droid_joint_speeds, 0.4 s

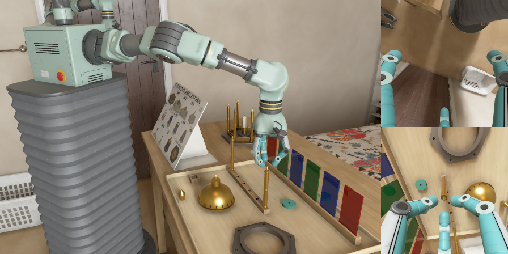R joints 68 113 -102 62 -88 79 2, 53 -799 962, 0 1 -100, -15 99 1, 24, tips 0 -20 146, 17 10 146, -18 10 147. L joints 117 43 -91 113 -106 120 -137, 409 188 1204, 0 0 -100, -98 -22 0, 142, tips 0 82 147, 71 -41 147, -71 -41 147. Torso joints 436. Base. Camera -714 -1067 1371, 77 53 -35, 56 -83 -4

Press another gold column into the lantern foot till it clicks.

[0.02, -0.01, -0.04, -0.01, 0.02, -0.03, 0.00, 0.83, 0.000, 0.000, 0.000, 0.000, 0.000, 0.000, 0.000, 0.000, 0.000, 0.00, 0.00, 0.00, 0.00, 0.00, 0.00, 0.00, 0.00, 0.000, 0.000, 0.000, 0.000, 0.000, 0.000, 0.000, 0.000, 0.000, 0.000, 0.000, 0.000, 0.000]
